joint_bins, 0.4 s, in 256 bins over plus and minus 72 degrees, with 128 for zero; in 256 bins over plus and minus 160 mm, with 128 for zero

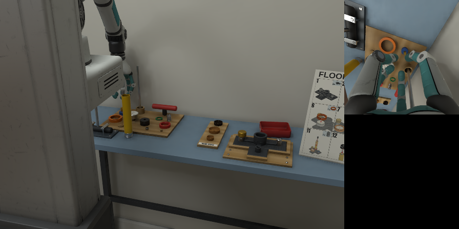R joints -13 69 63 0 49 52, 710 156 869, -2 0 -100, 78 -62 -1, 72, tips 0 -26 147, 25 -8 147, 47 64 147, -16 21 147, -25 -8 147. Torso joints 810. Base. Camera -592 -443 1356, 89 26 -38, 27 -96 -2

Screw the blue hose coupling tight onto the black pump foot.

128 139 116 128 129 128 116 128 128 128 128 128 128 128 128 128 128 128 128 128 128 128 128 128 128 128
